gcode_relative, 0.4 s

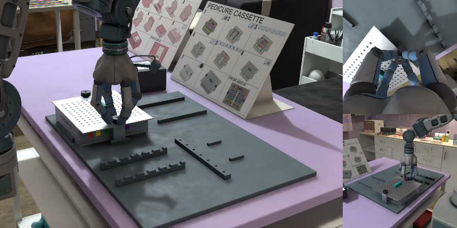R 422 -21 83, 0 0 -100, -100 -4 0, 23, tips 0 -21 158, 22 0 158, 0 21 159, -21 0 159. Base. Camera -19 -1006 544, 48 79 -39, 86 -51 2

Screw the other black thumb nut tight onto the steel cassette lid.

G91 G1 X-0.4 Y0.3 Z-0.8 A0.0 B0.1 C-3.3 S7.2
M100 (thumb) 0.0 4.7 -1.5
M100 (index) -6.6 0.0 -2.5
M100 (middle) 0.0 -6.1 -3.3
M100 (ring) 6.5 0.0 -3.3
